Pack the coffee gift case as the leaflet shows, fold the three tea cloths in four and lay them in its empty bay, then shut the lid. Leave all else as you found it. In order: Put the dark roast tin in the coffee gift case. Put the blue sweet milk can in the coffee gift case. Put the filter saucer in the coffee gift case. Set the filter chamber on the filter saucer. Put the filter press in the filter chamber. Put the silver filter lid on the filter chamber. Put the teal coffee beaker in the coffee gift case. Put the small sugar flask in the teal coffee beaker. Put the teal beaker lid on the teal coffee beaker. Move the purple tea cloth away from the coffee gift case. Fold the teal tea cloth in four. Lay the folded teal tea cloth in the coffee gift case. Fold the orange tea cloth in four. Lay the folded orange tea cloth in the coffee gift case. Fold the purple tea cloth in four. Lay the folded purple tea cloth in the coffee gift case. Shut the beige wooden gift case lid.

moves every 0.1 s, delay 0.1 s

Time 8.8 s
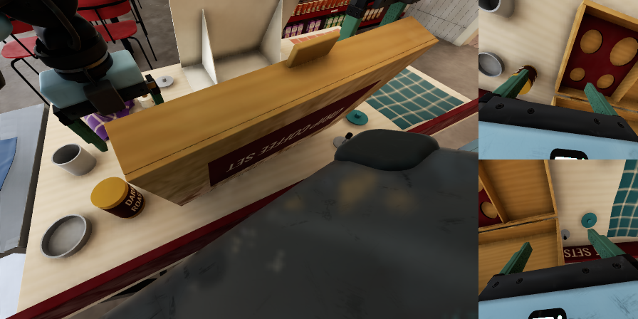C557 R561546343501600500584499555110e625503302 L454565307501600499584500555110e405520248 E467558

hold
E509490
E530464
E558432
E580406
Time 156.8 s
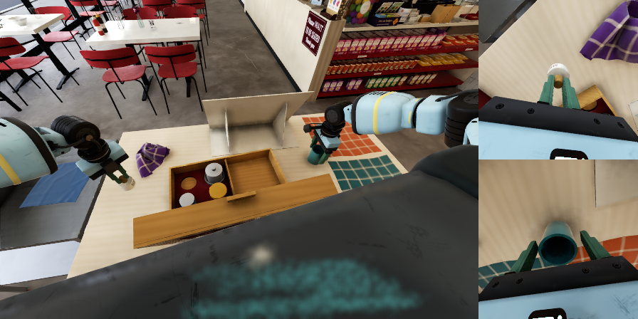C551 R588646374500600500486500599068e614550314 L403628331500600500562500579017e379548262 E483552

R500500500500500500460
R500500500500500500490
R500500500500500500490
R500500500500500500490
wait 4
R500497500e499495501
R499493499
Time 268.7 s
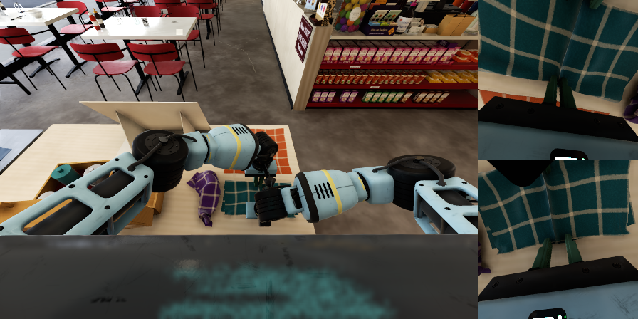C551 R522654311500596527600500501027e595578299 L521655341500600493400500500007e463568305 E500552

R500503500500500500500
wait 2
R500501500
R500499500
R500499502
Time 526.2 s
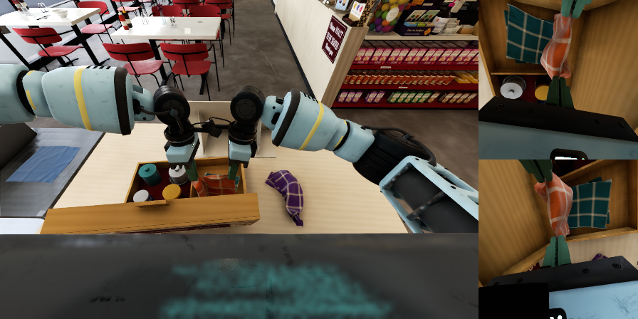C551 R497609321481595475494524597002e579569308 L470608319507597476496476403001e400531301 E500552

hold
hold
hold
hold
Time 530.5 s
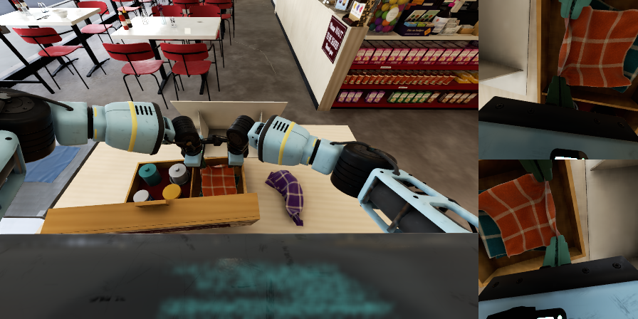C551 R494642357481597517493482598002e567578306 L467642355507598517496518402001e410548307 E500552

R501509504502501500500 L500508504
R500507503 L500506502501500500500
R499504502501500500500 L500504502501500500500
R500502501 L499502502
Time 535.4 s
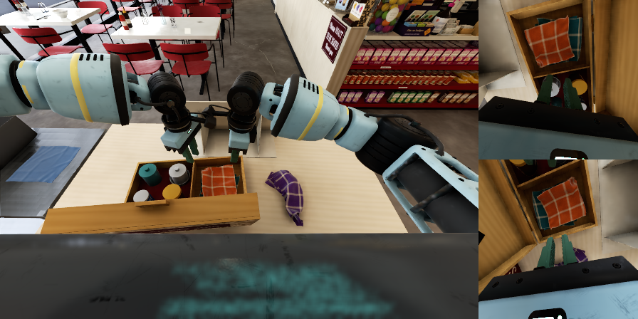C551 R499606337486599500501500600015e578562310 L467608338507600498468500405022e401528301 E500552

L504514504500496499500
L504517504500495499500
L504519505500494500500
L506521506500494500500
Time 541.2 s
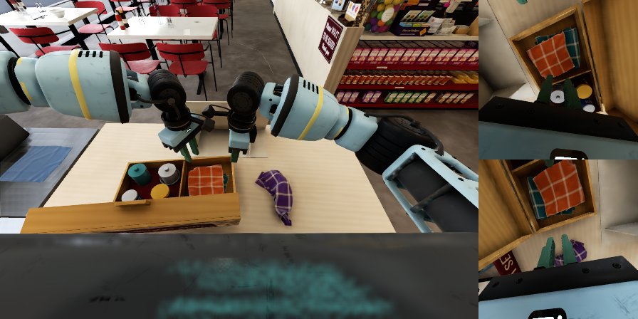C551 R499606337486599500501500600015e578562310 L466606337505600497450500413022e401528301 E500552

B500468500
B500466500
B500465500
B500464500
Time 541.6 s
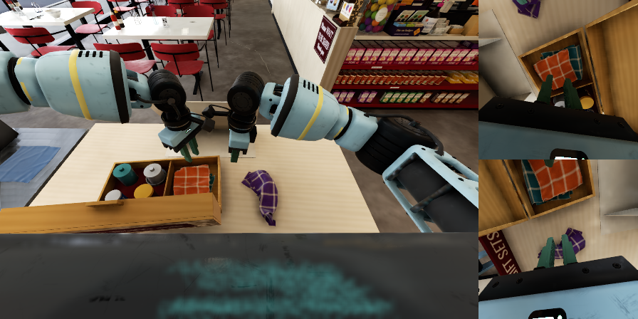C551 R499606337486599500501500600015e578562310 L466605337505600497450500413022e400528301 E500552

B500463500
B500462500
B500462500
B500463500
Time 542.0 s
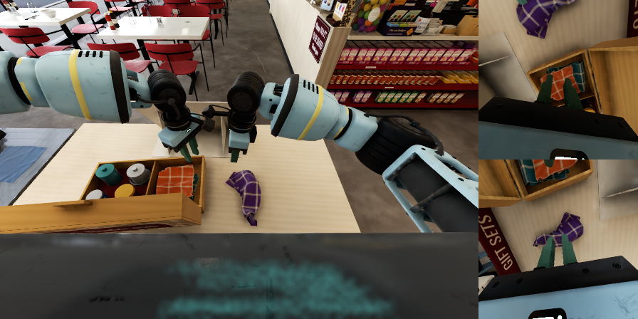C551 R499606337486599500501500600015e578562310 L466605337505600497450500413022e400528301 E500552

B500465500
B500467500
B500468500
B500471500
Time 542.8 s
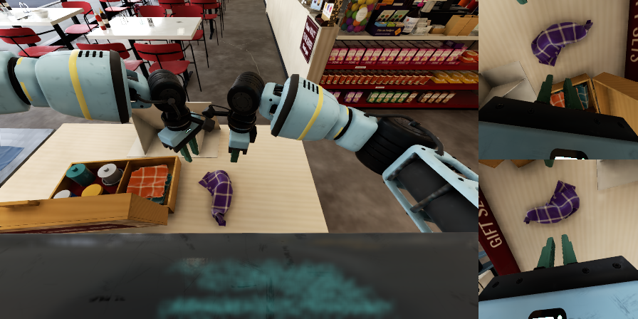C551 R499606337486599500501500600015e578562310 L466605337505600497450500413022e400528301 E500552

B500489500
B500493500
hold
hold
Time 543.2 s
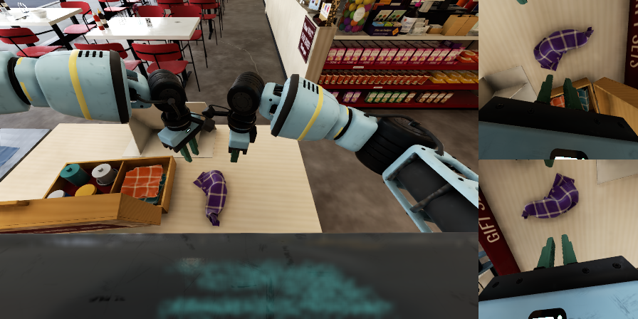C551 R499606337486599500501500600015e578562310 L466605337505600497450500413022e400528301 E500552

hold
hold
hold
hold
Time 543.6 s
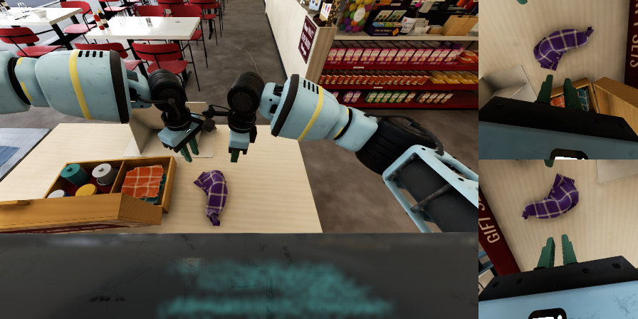C551 R499606337486599500501500600015e578562310 L466605337505600497450500413022e400528301 E500552

B500503500
B500511500
B500519500
B500525500
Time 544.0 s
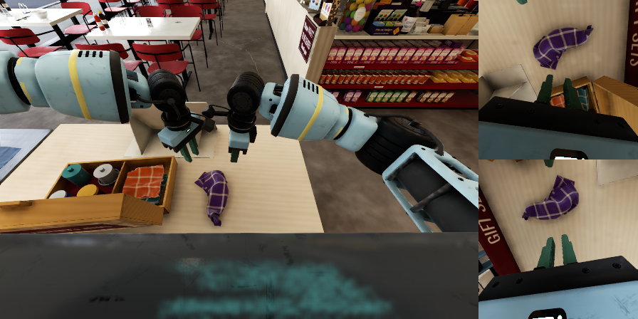C551 R498606337486599500501500600015e577562310 L466605337505600497450500413022e399528301 E500552

B500529500
B500529500
B500526500
B500520500
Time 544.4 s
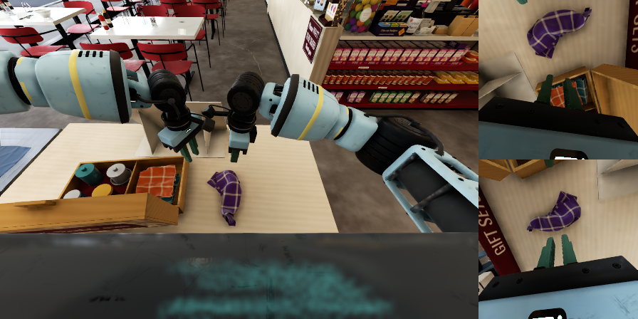C551 R499606337486599500501500600015e578562310 L466606337505600497450500413022e401528301 E500552

B500513500
hold
hold
R502500500500500500506 L502500500500500500505 B500500500
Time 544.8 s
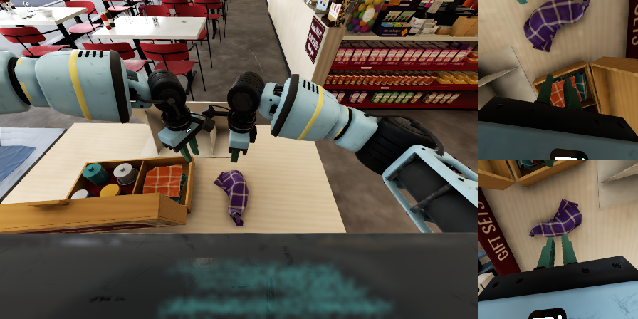C551 R499606337486599500501500600015e578562310 L466605337505600497450500413022e401528301 E500552

R500502501500502500500 L500500500500502500500
R498504502500504500500 L496500500500504500500
R499506502500505499500 L495500501500507500500
R501508503499507499500 L497500501501509501500
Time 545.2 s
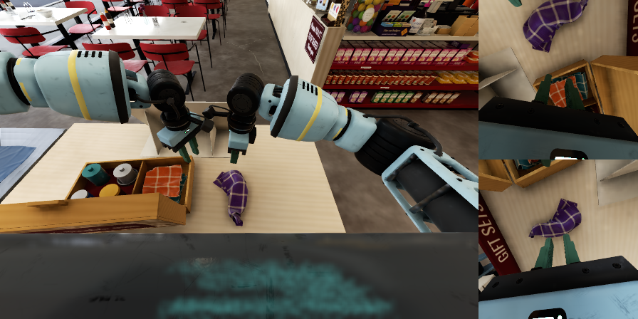C551 R499607338487599501506500600021e578563310 L465605337505600497445500417027e400528301 E500552

R500510504499510499500 L496501501501511501500
R499512505500512499500 L493501501501514501500
R498514506500513498500 L492501502501516501500
R498515507499514498500 L492501502501517501500
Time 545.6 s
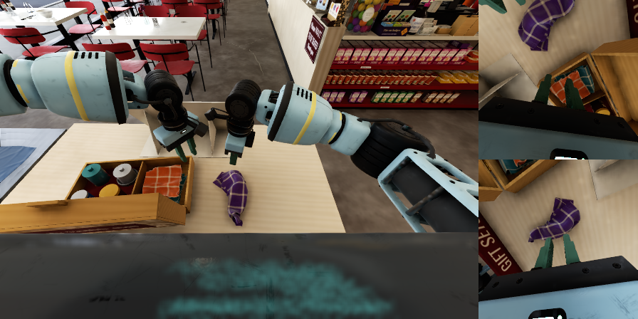C551 R498612340489599502523500597021e575566310 L463606338503600498429501430027e398529300 E500552

R499516507499515498500 L492501502501517501500
R499516507499514499500 L492501502501518501500
R499516507499514499500 L492501501501518501500
R499515507500515498500 L492501501501517501500
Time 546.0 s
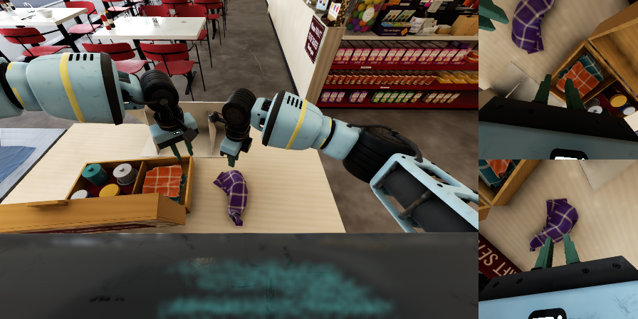C551 R498620344492600503546501589021e572569309 L459606339501600499411501454027e396529299 E500552

R499515507500515498500 L492501502501517501500
R498515506499515498500 L492501502501518501500
R498515506499514498500 L492501502501518501500
R497515506500514499500 L492502502501517501500
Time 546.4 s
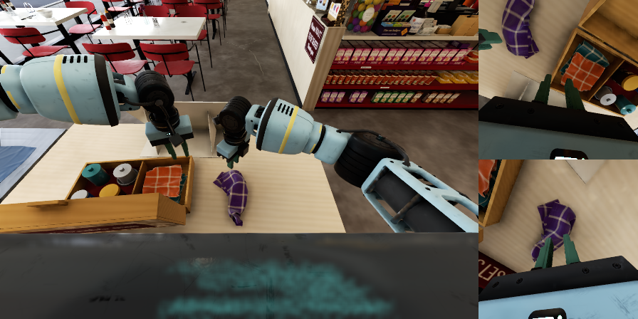C551 R497626346495600503563500578021e568572308 L456607340500600500403500476027e394530298 E500552

R496515505500514500500 L492502502500517501500e497499498
R495515505500513500500 L492503502500518500500e497499498
R493514505500512500500 L492503502500518500500
R492513505500512500500 L492504502500518500500
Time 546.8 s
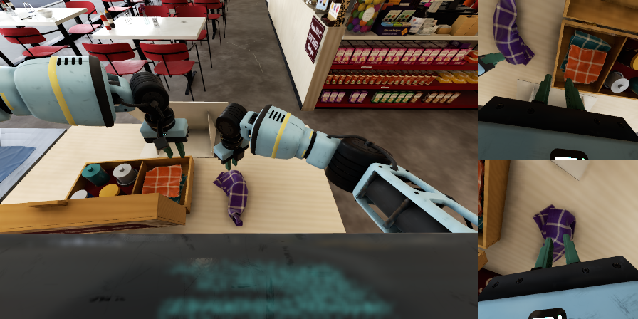C551 R494633349496600504578500562021e563575307 L452608340500600500400500507027e392530297 E500552

R492513504500512500500 L492504502500517500500
R492514504500512500500 L492504502500517500500
R492514504500512500500 L492504502500518501500
R493513504500512500500 L492504502500518501500
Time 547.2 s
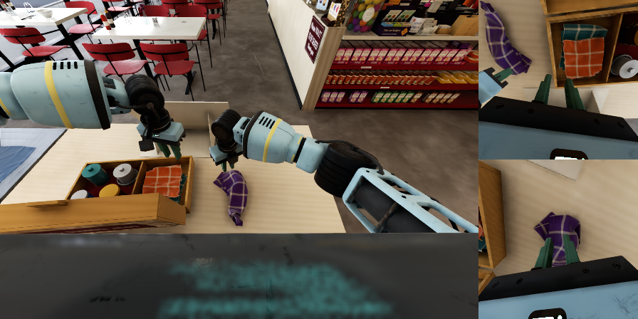C551 R491639350497600504587500548021e557577306 L449610341500600500405500530027e391532296 E500552

R493512504500511500500 L493504502500516500500
R493511504500510500500 L494503502500514500500
R494510503500508500500 L494503501500512500500
R496508503501507500500 L495502501500510500500
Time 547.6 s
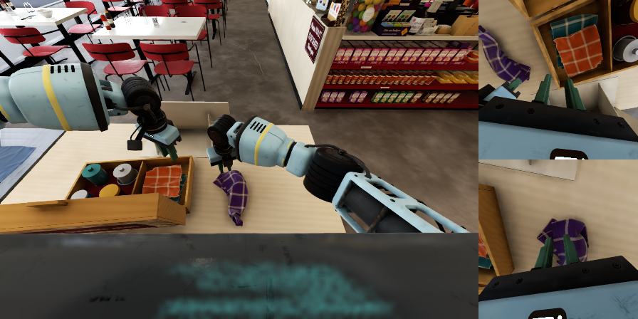C551 R488644352498600505594500535021e551578304 L446611342500600500414500550027e389534295 E500552

R497506502501505500500 L497502501500508500500
R498504501500503500500 L498501501500506500500
hold
R500500500500501500500
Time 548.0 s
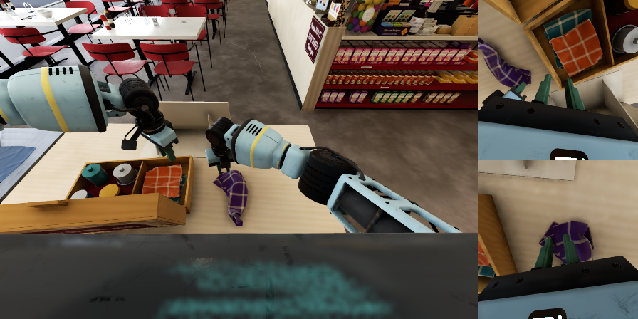C551 R488645352498600505596500529021e549579303 L445612342500600500418500558027e388534294 E500552

R500500500
hold
hold
R500502500
R500504500
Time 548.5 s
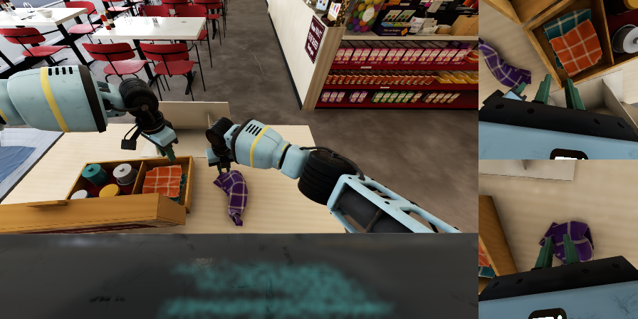C551 R488645352498600505596500529021e549579303 L445612342500600500418500558027e388534294 E500552

R500506501
R500507502
R501509501
R501511501
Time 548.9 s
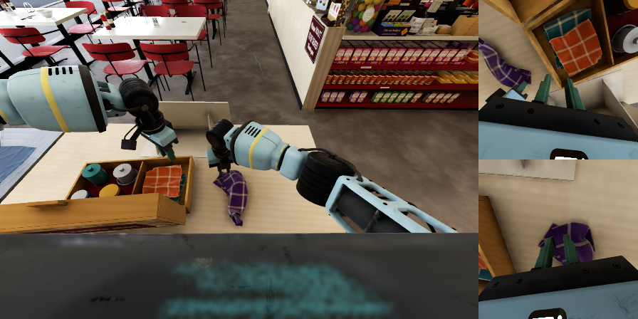C551 R488648353498600505596500529021e548580303 L445612342500600500418500558027e388534294 E500552

R501512502
R501512502
R501511501
R501509501
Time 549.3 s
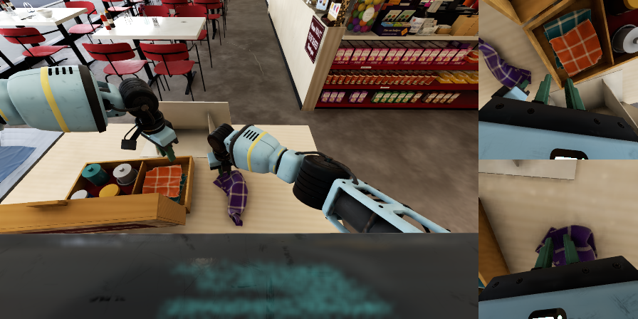C551 R488653353498600505596500529021e546582301 L445612342500600500418500558027e388534294 E500552

R500506501
R500504500
R500503500
hold
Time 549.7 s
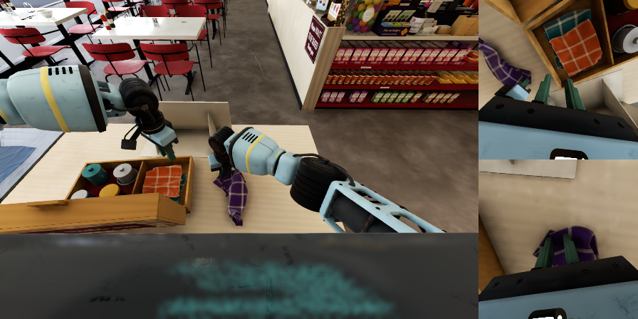C551 R488655354498600505596500529021e545582301 L445612342500600500418500558027e388534295 E500552

hold
hold
R500503500499500500494
R500502500499500500490
R500502500500500500500
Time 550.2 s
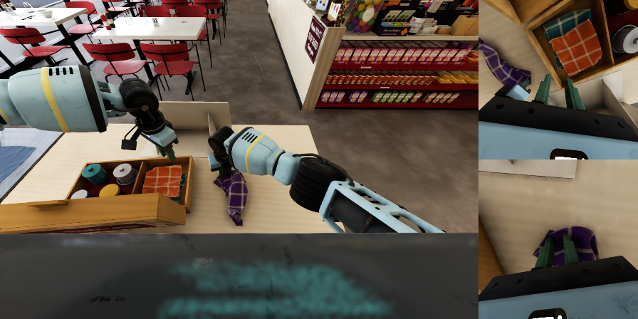C551 R488655354499600505596500529012e544581301 L445612342500600500418500558027e388534295 E500552

R500502500500500500497
hold
hold
hold
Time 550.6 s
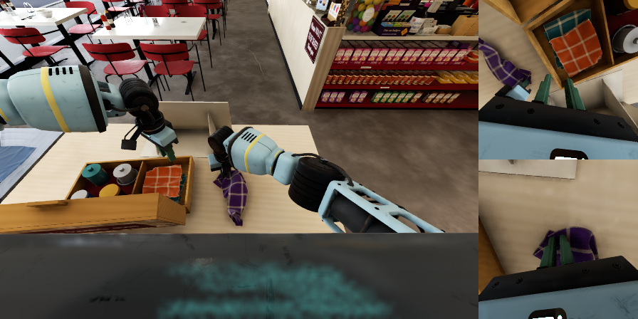C551 R488655354499600505596499529009e544581301 L445612342500600500418500558027e388534295 E500552

R500502500500500501497
hold
R500502500500500500505
hold
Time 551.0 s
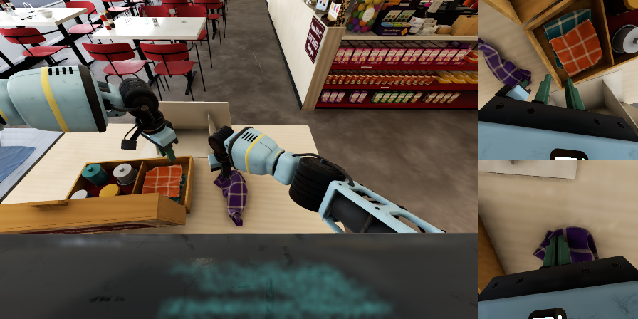C551 R488655354499600505596500529003e544581301 L445612342500600500418500558027e388534295 E500552

R501502500500500500495
R501502500
Re501498501
hold
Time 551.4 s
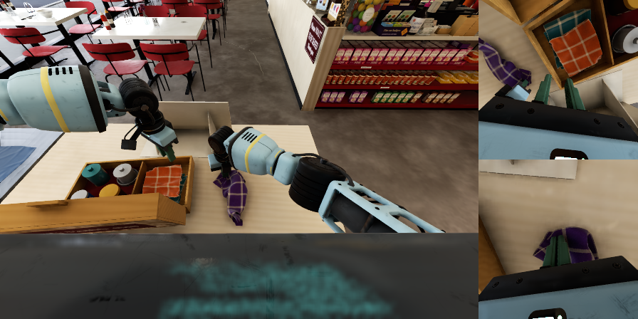C551 R488655354499600505596500529002e544581301 L445612342500600500418500558027e388534294 E500552

hold
hold
R501500499 L501501501500501500500
R502498499500500501500 L502501501500502500500
R503496500500500502500 L504502502500504500500
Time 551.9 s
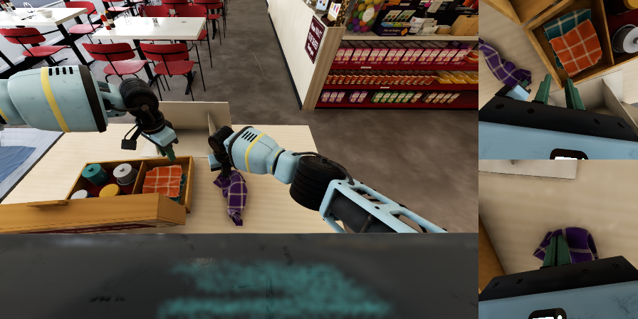C551 R489655354498600505596500529002e546581301 L445612342500600500419500559027e389534295 E500552

R504493500500501503500 L505502502500505500500
R505491500500501504500 L506503503500506500500
R505489499500500504500 L508504503500507500500
R506487499500500504500 L509505504499509501500
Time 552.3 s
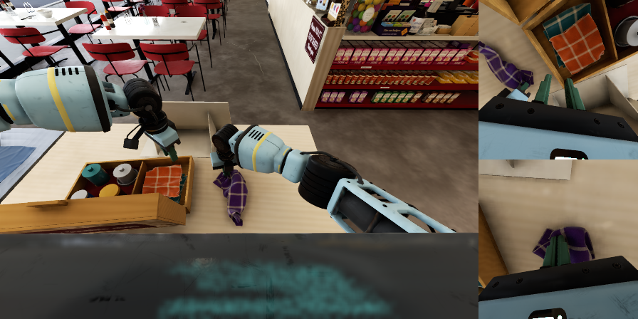C551 R490652354494600505596505529002e553582303 L447613344500600500424500565027e391535297 E500552

R508486499500500505500 L510505505499510501500
R510486499500500506500 L513507505500511500500
R512488499500499506500 L514508506500513500500
R514490498500498505500 L515509506500514500500
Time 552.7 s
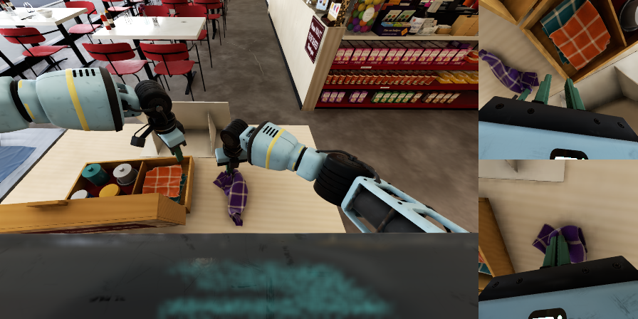C551 R494646353486599505595512529002e564582304 L452616346500600500435500576027e396537300 E500552

R515492498499498505500 L516510505500514500500e515503509
R516493498499498505500 L517511505500515500500
R517495498500497504500e524499498 L517511506500515500500
R518496498500497504500 L517511505500515500500
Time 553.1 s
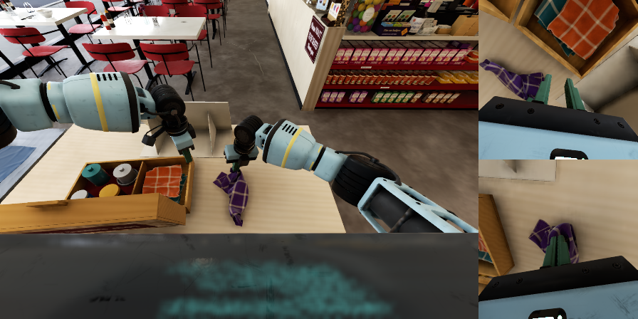C551 R501642352478598504593519532002e575583303 L459620348500600500454500589027e403539304 E500552

R518495498499497504500 L517510505500515500500
R518496497499498504500 L517511505500515500500
R518496497500498504500 L518511505500515500500
R518496498500497504500 L518511506500515500500
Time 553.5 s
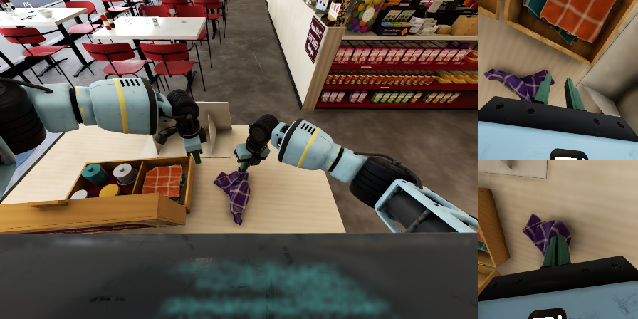C551 R509640351473596503590525535002e585583300 L467625350500600499475500597027e411543307 E500552

R518495498500497504500 L517511505500514500500
R517496498500497504500 L515510505501513500500
R515497498500498503500 L514509505501513500500
R512497498499498503500 L512508504500511500500
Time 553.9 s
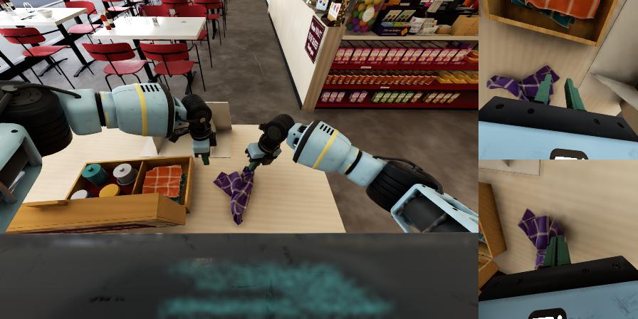C551 R516638350467594502587530539002e593584298 L474629353500600500497500600027e418547310 E500552

R511496498499498503500 L510507503500509500500
R510498499500499502500 L509506502500507500500
R507498499500499502500 L508504502500506500500
R505499499 L505503502500505500500
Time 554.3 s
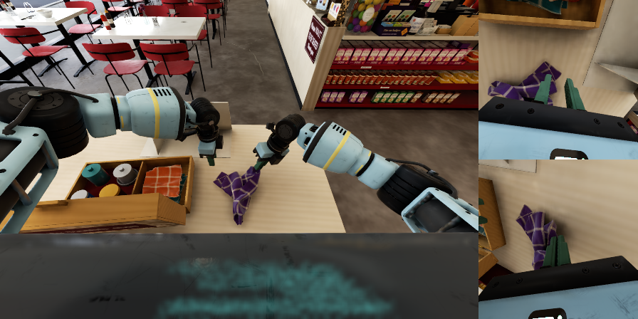C551 R521637350463593501585533541002e597584296 L479632354500600500510500600027e422549311 E500552

R504499500 L503502502500504500500
R502500500 L502502501
hold
hold
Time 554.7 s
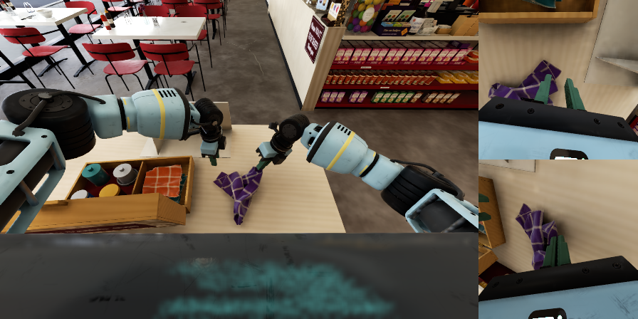C551 R522637349463593500585534541002e598584295 L480633355500600500515500599027e423550311 E500552

hold
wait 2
L501502500500501500496
L501505500500502500500
L502508500499503500500
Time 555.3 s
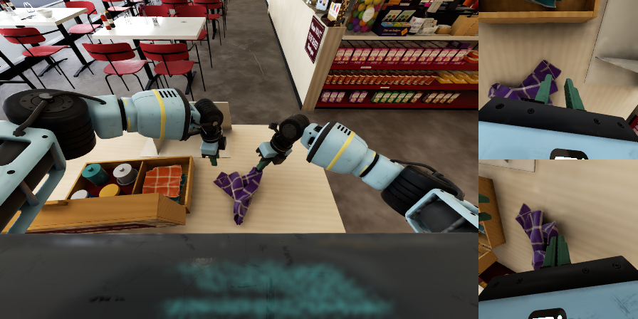C551 R522637350463593500585534541002e598584295 L480634355500600500516500599023e424550311 E500552

L503510500499503500500
L505513501499504500500
L505515501499506500500
L506517500499507500500
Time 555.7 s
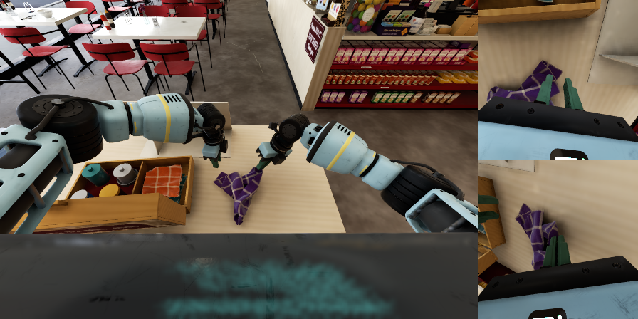C551 R522637349463593500585534541002e598584295 L482639355500600498521502598023e427554311 E500552

L506518501499507501500
L507520500498507501500
L506520501499506500500
L504519500499504500500
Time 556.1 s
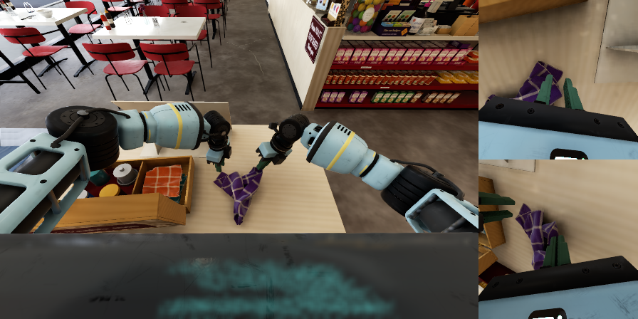C551 R522637349463593500585534541002e598584295 L484647355499600496531504595023e433560311 E500552

L501516500500502500500
L500514500500501500500
L500512500
L500509500
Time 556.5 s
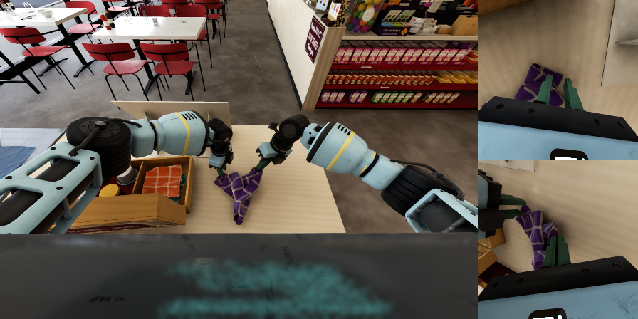C551 R522637350463593500585534541002e598584295 L485654355499600495534505594023e436565310 E500552

L500506500
L500504500
hold
hold
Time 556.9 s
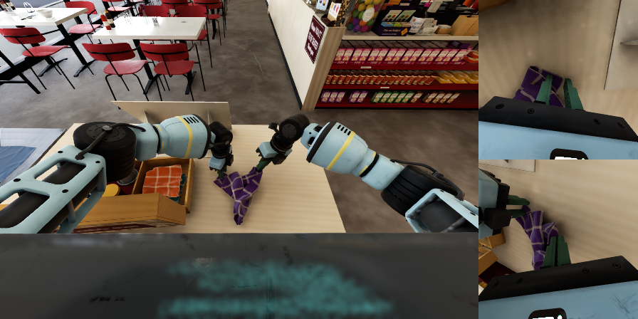C551 R522637350463593500585534541002e598584296 L485656355499600496534505594023e437566310 E500552

hold
L500501500500500500494
hold
hold
L500502500
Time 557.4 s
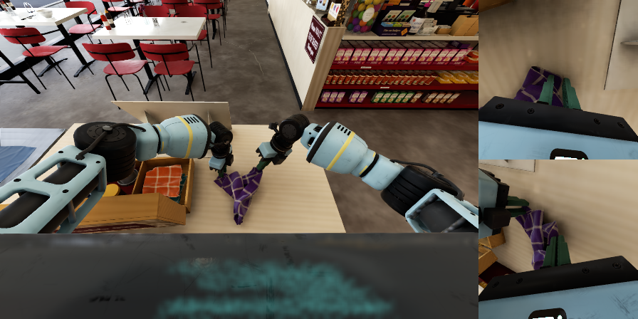C551 R522637349463593500585534541002e598584296 L485656355499600495534505594017e437566310 E500552

L500502500500500500493
hold
hold
hold
L500502500501500500497
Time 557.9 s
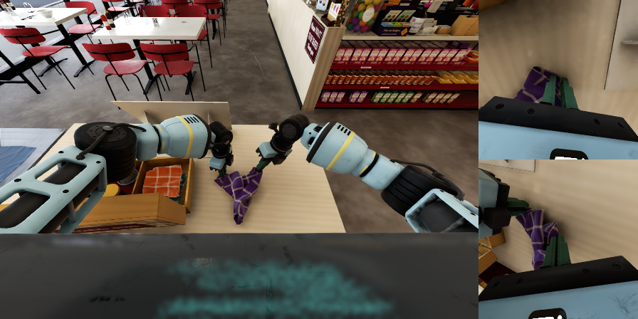C551 R522637350463593500585534541002e598584296 L485656355499600495534505594011e437566310 E500552

L500502500501500500497
hold
hold
L500502500500500500495
hold
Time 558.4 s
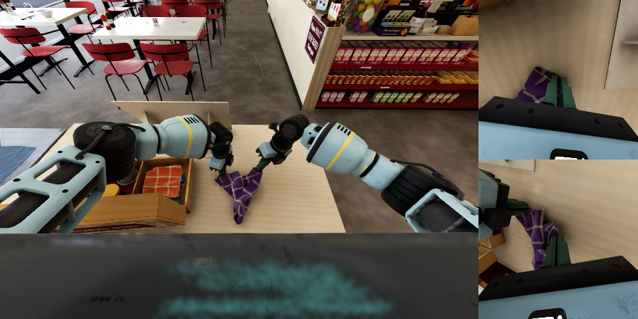C551 R522637350463593500585534541002e598584296 L485656355499600496535504594002e437566310 E500552

hold
L499502500
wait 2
R501499500 L500500499500499500500
R502499500500499500500 L500497499
R504498500 L500493499500499500500
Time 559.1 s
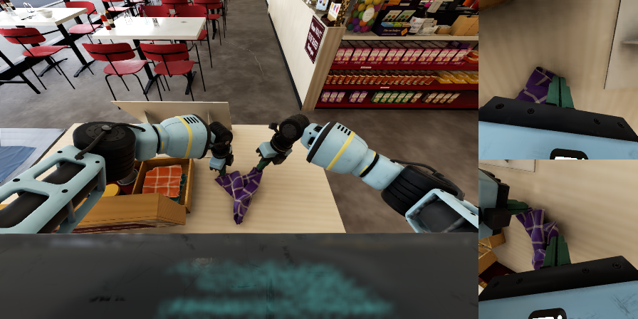C551 R523636349463593500585534541002e598584295 L485655355499600496534504594001e436565310 E500552

R505497499501499500500 L500490499501498500500
R506496499 L501487498501498500500
R507495498500499501500 L501484498501498500500
R509494498500498501500 L501481497501497500500
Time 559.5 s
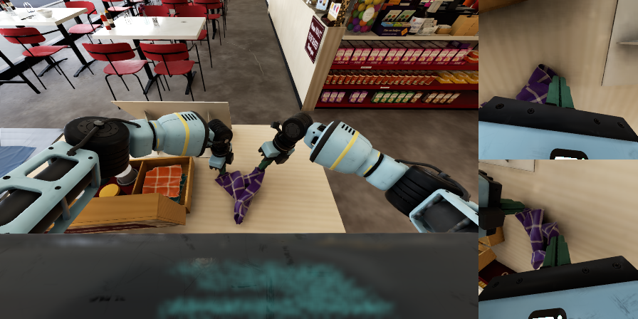C551 R525635349463593501584534543002e601583295 L485651354499600497532503595001e433561311 E500552

R511494498501498500500 L502479497501497500500
R511492498501498500500 L502478496501497500500e492482502
R512490498501498500500e511492498 L502476495501496499500e491480502
R512488497501497500500 L502475493501496499500
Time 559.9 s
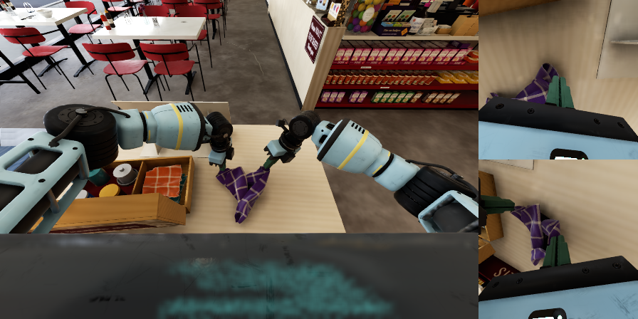C551 R530632348462593500582533546002e605581293 L486641353499600499527501596001e429554311 E500552

R512486495501497500500 L502475492500496500500
R512485493501497500500 L502476491500496500500
R512482493501496500500 L503477491500497500500
R511480492501496500500 L502477490500497500500
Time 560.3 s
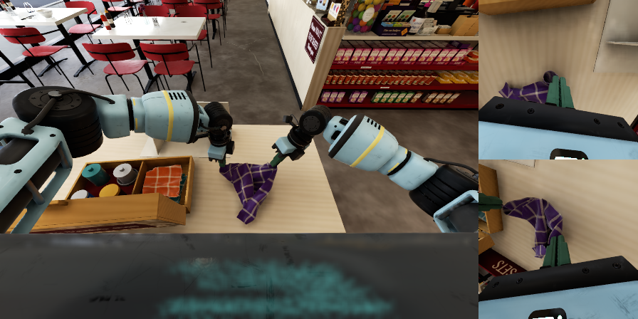C551 R536624346462593500580532551002e611577291 L487629349500600500521500598001e426546311 E500552

R512480491501497500500 L502477489500496500500
R512480491501496500500 L502476488500496500500
R511479491501496500500 L503477488499497500500
R511479491501496500500 L503478488499497500500
